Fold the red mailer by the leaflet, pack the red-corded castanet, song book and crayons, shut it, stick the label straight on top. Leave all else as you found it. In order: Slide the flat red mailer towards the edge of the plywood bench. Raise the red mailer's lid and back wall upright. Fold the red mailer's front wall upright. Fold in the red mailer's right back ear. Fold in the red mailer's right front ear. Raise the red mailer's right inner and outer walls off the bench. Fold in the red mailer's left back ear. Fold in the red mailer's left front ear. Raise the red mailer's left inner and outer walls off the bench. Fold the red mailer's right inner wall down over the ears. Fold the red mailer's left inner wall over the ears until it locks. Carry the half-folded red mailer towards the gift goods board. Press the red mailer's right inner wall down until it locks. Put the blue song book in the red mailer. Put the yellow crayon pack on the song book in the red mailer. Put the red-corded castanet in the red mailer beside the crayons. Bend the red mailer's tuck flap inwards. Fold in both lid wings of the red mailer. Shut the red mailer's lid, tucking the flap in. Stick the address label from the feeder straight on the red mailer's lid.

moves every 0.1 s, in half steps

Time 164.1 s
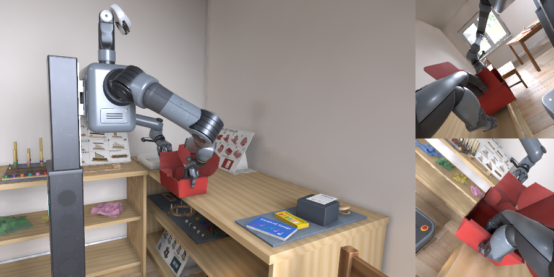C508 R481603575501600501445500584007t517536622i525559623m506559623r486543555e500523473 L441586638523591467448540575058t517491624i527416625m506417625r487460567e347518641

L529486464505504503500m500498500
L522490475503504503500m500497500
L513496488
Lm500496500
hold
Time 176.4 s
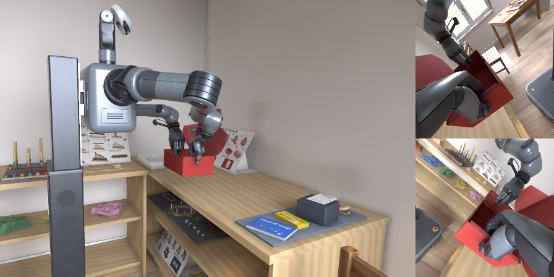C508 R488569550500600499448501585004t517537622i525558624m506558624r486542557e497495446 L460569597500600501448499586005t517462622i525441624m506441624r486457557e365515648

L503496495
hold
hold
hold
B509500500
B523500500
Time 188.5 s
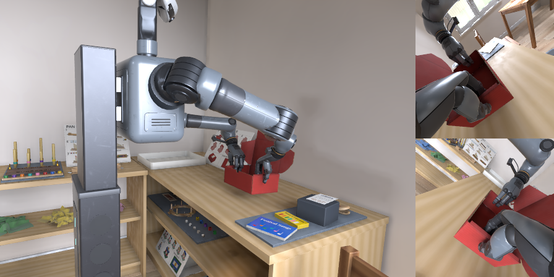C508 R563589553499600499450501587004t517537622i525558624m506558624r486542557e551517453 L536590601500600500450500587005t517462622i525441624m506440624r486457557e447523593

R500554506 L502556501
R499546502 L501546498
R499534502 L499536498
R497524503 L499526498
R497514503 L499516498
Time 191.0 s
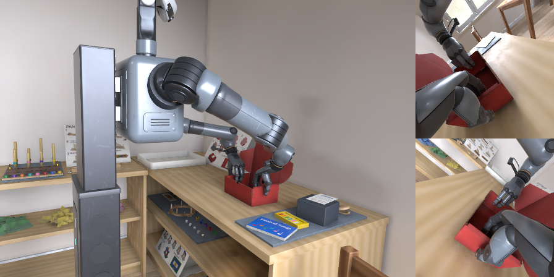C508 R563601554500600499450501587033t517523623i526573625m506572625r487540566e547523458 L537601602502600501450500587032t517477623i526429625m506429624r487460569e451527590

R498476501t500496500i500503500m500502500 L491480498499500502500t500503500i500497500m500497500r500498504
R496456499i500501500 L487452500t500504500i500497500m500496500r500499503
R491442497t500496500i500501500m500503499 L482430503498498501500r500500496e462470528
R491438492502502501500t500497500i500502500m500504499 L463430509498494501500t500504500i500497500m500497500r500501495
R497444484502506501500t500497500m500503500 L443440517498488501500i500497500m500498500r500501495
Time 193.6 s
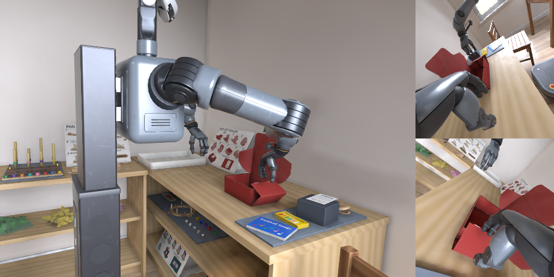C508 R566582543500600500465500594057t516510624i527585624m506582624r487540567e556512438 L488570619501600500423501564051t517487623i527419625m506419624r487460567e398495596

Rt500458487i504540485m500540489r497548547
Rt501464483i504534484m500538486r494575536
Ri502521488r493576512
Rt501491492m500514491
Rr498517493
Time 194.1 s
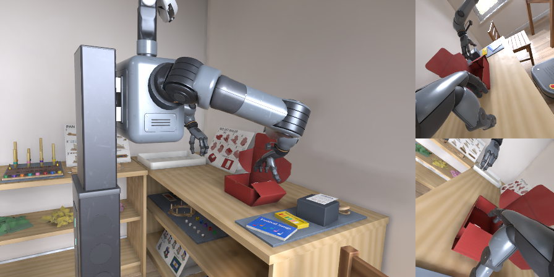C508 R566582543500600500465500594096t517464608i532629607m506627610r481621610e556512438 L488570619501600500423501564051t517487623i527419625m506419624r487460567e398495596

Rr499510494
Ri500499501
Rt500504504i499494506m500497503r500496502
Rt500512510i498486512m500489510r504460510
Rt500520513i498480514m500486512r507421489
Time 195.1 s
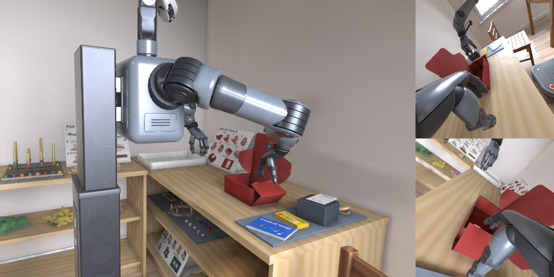C508 R566582543500600500465500594096t517487622i529606623m506608625r487540571e556512438 L488570619501600500423501564051t517487623i527419625m506419624r487460567e398495596

Rr500500496 L513502494500502500500m500501500
Rr500500497 L533508486500508500500
L563514475500516500500t500499500i500501500e546548513
L590520465500524500500
L608524457500530500500t500497500m500501500
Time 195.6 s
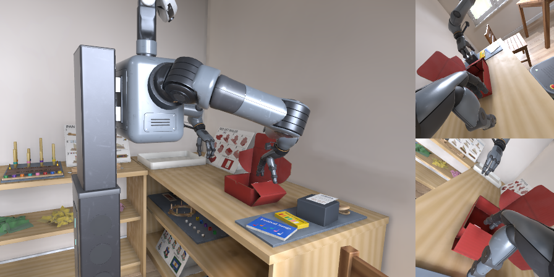C508 R566581543500600500465500594096t517487622i529606623m506607625r487540567e556512438 L497572615501600499429501570050t517487623i527420625m506420624r487460567e407505598

L611524452500530500500t500493500i500503500m500503500r500500498
R503502495505498503500t500501501i500499501m500498500 L603524454502526499500t500499500i500501500m500501500r500501500
R505504490514496506500 L590528460502524499500t500493500i500504500m500504500r500500499
R512506484524492510500t500504501i500496501m500496499 L573532465502518499500t500499500i500502500m500502500r500500501
R518510478533488513500m500497500 L554538471502512499500t500495500i500503500m500502500
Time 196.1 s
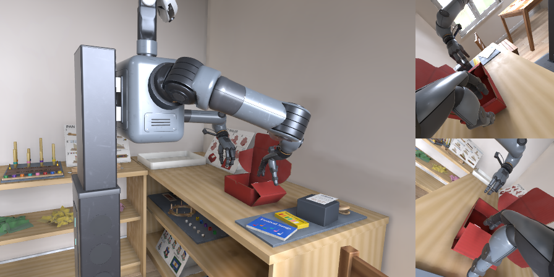C508 R567582541496599509462490592096t517488622i529603625m506605625r487540567e554515434 L526581603500600499450501587040t517480623i526423625m506424624r487460566e435519597

R522514477539488518500t499505502i500497500m500496500 L534544481501506498500t501486497i499508499m500507498r500500498
R518518478541488519500t499506502i500501500m500498501r500500499 L519550488499504498500t500498500i500504500m500504500r500500501
R511526488546490522500t500510503i500501500m500496501r500500497 L510554493t500499500i500504500m500504500r500500501
R503538503549494523500t500501500i500504499m500499500r500500499 L504558499t500502501m500499501e517516487
R497540511544498522500t500502501i500501500m500497500r500500499 L500552500502500499500t501489498i500506499m500504499r500500498e514512490
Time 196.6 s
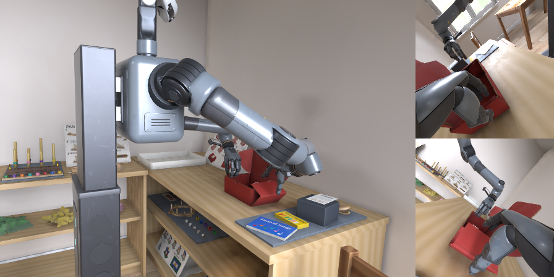C508 R570588539476585546460448575085t517498625i528599626m506600625r487540565e546532433 L531594599500600499453501588030t517475623i526429624m506429624r487460567e443525593

R495534512534498517500t500494498i500502499m500502499r500500502 L500540500t500501500i500501500m500501500r500499500
R494522508522500512500t500495499 L500526500t499499501i500504501m500504501r500500501
R497510503 Lm500503501r500500501
Lt500499501i500503500m500504501
Lt501493499i500505499m500504499r500500499
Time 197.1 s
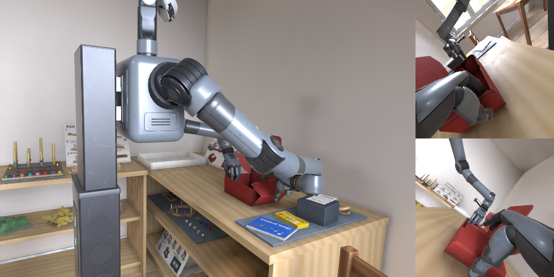C508 R569593541468573560466432564093t517492623i529601625m506602624r487540567e541537441 L531600599500600500453501588022t517472624i525434625m506433625r487460567e445526591

R497500505t500501500i500499500m500499500 Lt502483495i499510497m500508497r500500497
R493502512 Lt500499500i500502500m500502500r500500501
R487502521t500502500 Lt499500501i500503501m500503501r500500501
R483502528499500498500t500508502i500496501m500495501r500500499 Lt499507502i500497501m500502502
R481504535494500495500t500503500i500498500m500497500r500499500 Lm500504500
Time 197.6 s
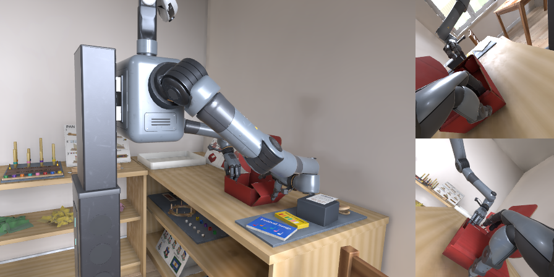C508 R567593545468573560465432565089t517495624i528600625m506600625r487540567e540538443 L531600599500600500453501588012t517467623i525439625m506439625r487460567e445526592

R480504539488500493500t500505501i500498500m500497500r500500499e508490512 Lm500505500
R480502539483500491500t500514501i500494501m500494500r500500498 Lt500502500m500506500
R483502532478500488500t501529501i499487502m500487500r500500497 Lm500505500
R483502528478500488500t501529500i499487502m500487500r500500497 Lm500506500
R486504523478500488500t502530497i499486501m500487499r500500497 Lt501487497i500506498m500504497r500500499
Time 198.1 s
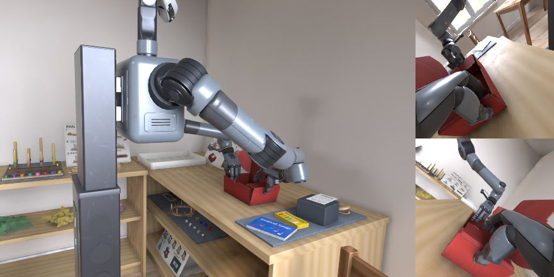C508 R562595554475585547460447575052t517519626i527587627m506587625r487540564e543534446 L531600600500600500453500588014t516472624i525436625m506446625r487460567e445527592

R491504517480500489500t501511499i500495500m500496500r500500497 Lt503472491i499513496m500510494r500500497
R494502514484500490500t499480498i500502498m500502500r500500504 Lt505460482i498519493m500515490
R493502511490500495500t499468497i501509497m500508500 Lt505464482i499514494m500517489r500500497
Rt500469496i501508498m500507500 Lt505465483i499512495m500520488r500500497
Rt500479496 Li499513495r500500497
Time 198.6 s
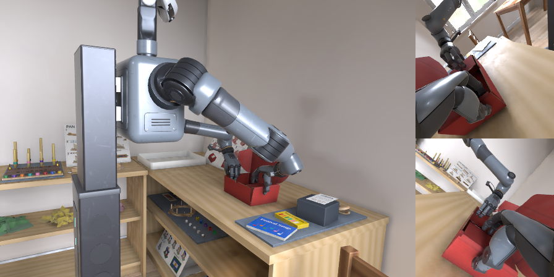C508 R561596557481591536457460581071t517501623i527588625m506588624r487540566e545531449 L531600600500600500453501588003t516465623i524445622m506446624r487460563e445527592

Rt500489497 Lr500500497
Rt500496499 Li499513494r500500497
Rt500504502i500499500m500499500
Rt501519504i500494500m500494499r500500498 Lr500499497
Rt501530503i499489500m500489499r500500497 L499498498
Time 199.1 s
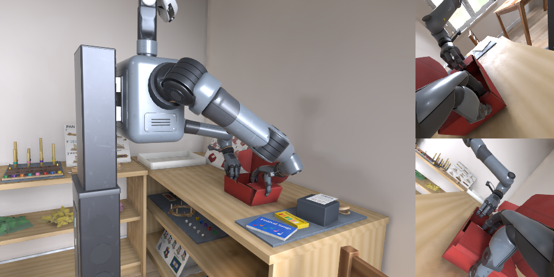C508 R561596557481591536457459581081t516492621i527589625m506589624r487540567e545531448 L531600599500600499453501588003t516465623i524445623m506446624r487460559e445527592

Rt501532501i499488500m500488499
Rt500499500i501505500m500506501r500500502 Lr500499499
Rt500488499m500510501
Rt500483499r500500502
Rt500490499
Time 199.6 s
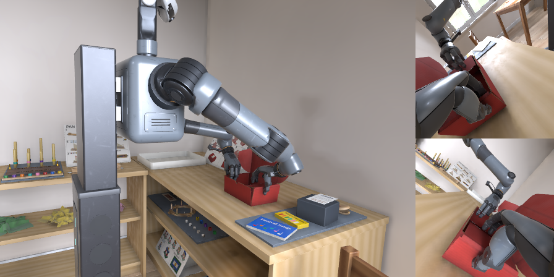C508 R561596557481591536457459581068t517504623i527588625m506589625r487540567e545531448 L531600599500600499453501588003t516465623i524445622m506446624r487458557e445527592

Rt500494499
Rt500498500
hold
Rt501502500 L499500502
R500500500498500501500t501504500
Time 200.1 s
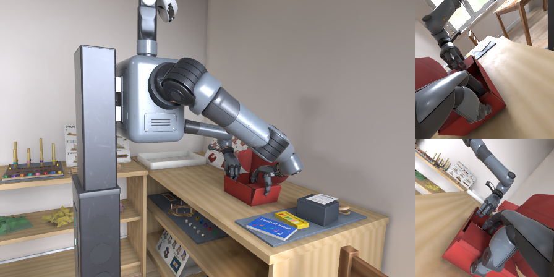C508 R561596557481591536457459581074t516498623i527589625m506590625r487540567e545531448 L531600599500600500453501588003t516465623i524445623m506446624r487458557e445527592

Rt501504501
Rt501504501 L500498500
R500498500t500504501
Rt500505500
hold
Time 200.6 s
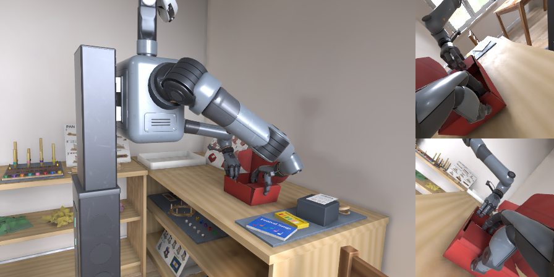C508 R561596557481592535457460581070t517502624i527589625m506590625r487540567e545530449 L531600600500600500453501588003t516465623i524445622m506446624r487458557e445527592

Rt500504500
hold
hold
R499502502494500495500i500499500m500498500
R497504505489500493500t500501500i500497500m500497500
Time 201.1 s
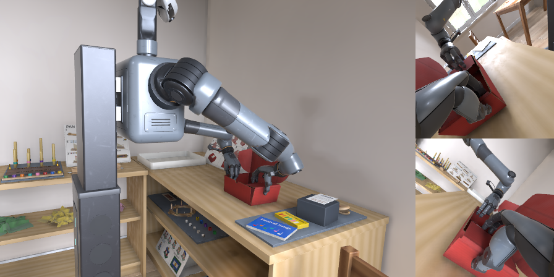C508 R561596557482592534456462581068t517505623i527589625m506589625r487540567e546530449 L531600600500600500453501588003t516465623i524445622m506446624r487458557e445527592

R496506507482500489500t500505500i500498500m500498500
R494508508476500489500t501515500i500494500m500495499r500500498
R496508507476500489500t502528498i499488500m500489499r500500497
R497510505478500488500t503539492i499482499m500482497
R499508502482500489500t503532491i499485498r500500497
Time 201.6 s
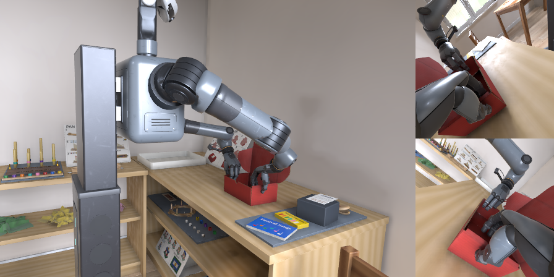C508 R560598558490598517454481586043t517521623i527580625m506580624r487540564e548524454 L531600600500600500453500588003t516465623i524445622m506446624r487458557e445527592

R499506502488500493500t503527491i499481496m500483496r500500497
R495504504490500495500t502517495i499488497m500489498 L504498493500500500500
R495504504490500495500t501508498i500495499m500496500
R493504504490498495500t501501500i500504501m500504501r500500501
R494506502492498494500t500502500i500504502m500503501
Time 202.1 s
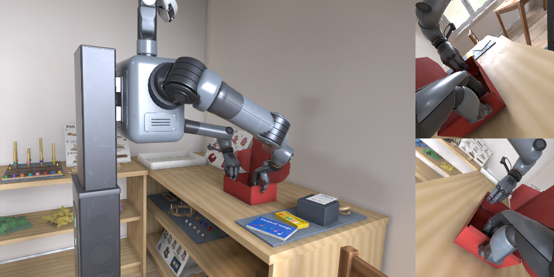C508 R561600557498600504453495588014t517533621i525563622m506564621r487540561e548521458 L530600600499600500453499588003t516466623i524446622m506447624r487458557e444526592

R496506499493500496500i500503501 L505498494
R499506498493500496500t501495502i500505501m500505503r500500505
R499506496493500498500t502505500i500499500m500500502r500500503
R499506496493500498500t503517496i499493499m500494499r500501500
R501502496495500497500t504531488i499485496m500486495r500500497
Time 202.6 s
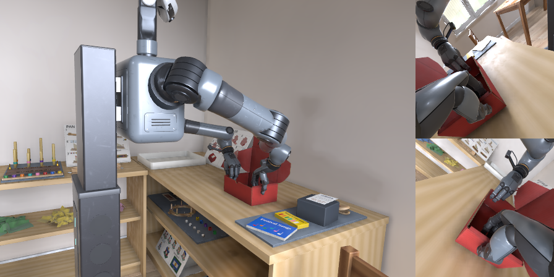C508 R561601556502600497453504588020t517531623i525567624m506568624r487540565e548520460 L531600600500600500453500588003t516466623i524446622m506447624r487458557e445527592

R499502496497500497500t504533485i499484495m500484493r500500497
R496500499498500499500t504530485i499485495m500486494r500500497
R496498501t504528486m500489496r500500497
hold
R498498501502500501500t505529485i499488496m500488495r500500497e504492499
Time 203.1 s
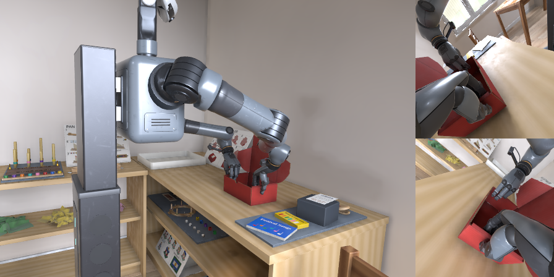C508 R562602555503600494453507588004t516540621i525559622m506560621r487541560e548520460 L531600600500600500453500588003t516466623i524446622m506447624r487458557e445526592

R498498499506500505500e504498493 Li499513493m500518489r500499500
R498498501510500505500r500501498
R498498501515500508500
R498496499517500509500
R498498499520500511500r500501499
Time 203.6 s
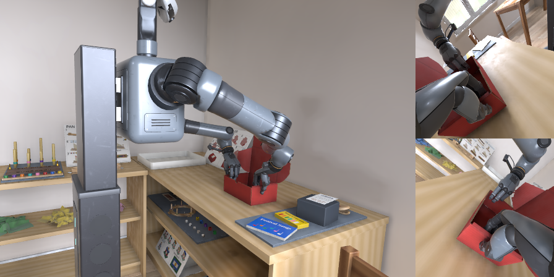C508 R562602555498600504453496588003t516540621i525559623m506560622r487542558e549521456 L531600600500600500453500588003t516466623i524446622m506447624r486457556e445527592

R500496500520500511500
R498496501520500511500
R498496501520500511500
R498498501517500507500
R499496502512500507500t504527486i499487495m500486493
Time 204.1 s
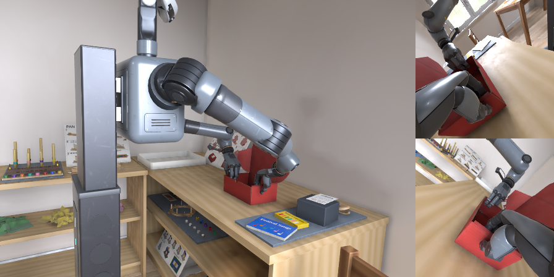C508 R562601554490598519454478586003t516541620i525560623m506561623r486542557e547527451 L531600600500600500453500588003t516466623i524446622m506447624r486457556e445527592

R499496502507500504500
hold
hold
R495498506498500499500
R496498507490498495500
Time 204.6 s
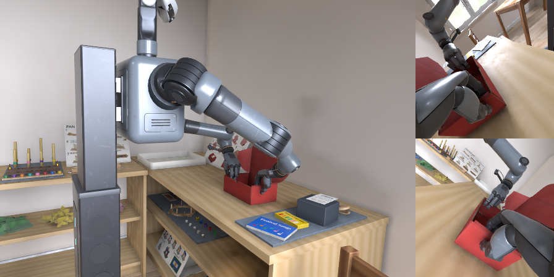C508 R562601554489597521454477586003t516541620i525560623m506561623r486542557e547527451 L531600600500600500453500588003t516466623i524446622m506447624r486457556e445527592

R495498510480498489500
R495500512473498485500e509464537
R495502510475498485500e506466540
R497504509478498488500
R497512505485500492500
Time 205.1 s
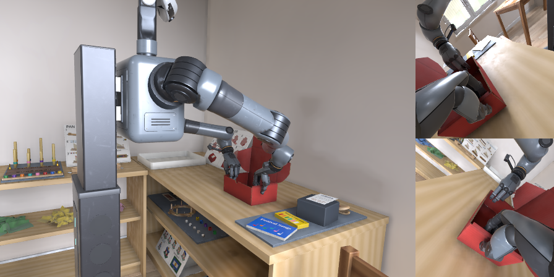C508 R562602555500600500451500587003t516540621i525559623m506560622r486542557e548520459 L531600600500600500453500588003t516466623i524446622m506447624r486457556e445526592

R499518502
R498522501
R500524500t506530484m500489495
hold
hold
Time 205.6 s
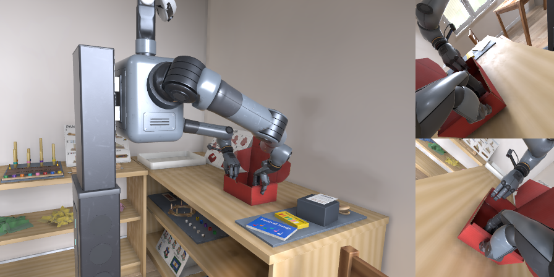C508 R562602555502600498452503587003t516540621i525558623m506559621r486542557e548520460 L530600600500600501453499588003t516466623i524446622m506447624r486457556e445526592

R499526498501498502500
R499530498
R501530498501500502500
Rt504523490i499491497m500492497
R499530498499500502500t501508497i500497499m500497499
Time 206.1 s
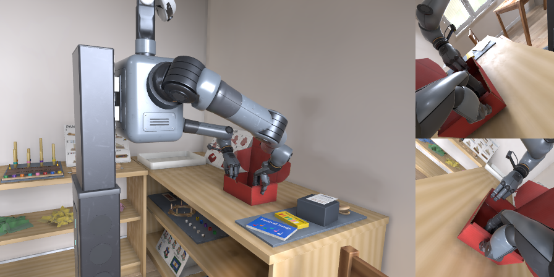C508 R562602555502600500451501587003t516540621i525559623m506559621r486542557e548520460 L530600600500600501453499588003t516466623i524446622m506447624r486457556e445526592

R501530496501500502500t500499500i500501500m500501500
R501530496t500499500i500501500
Rt500500499i500502500m500502500
R502524493t500501499i500502500m500502500
R502524493497502505500i500501500m500501500
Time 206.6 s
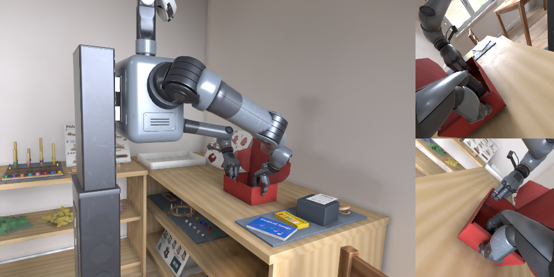C508 R562603556502600501451500587010t516535621i525560623m506561621r486543555e548521460 L530600600500600500453500588003t516466623i524445622m506447624r486457556e445526592

R503524491i500499500m500499500
Rt501503499i500498500m500498500r500499503 L506504498
Rt501504499m500498500
hold
Rr500499504
Rt500505499
hold
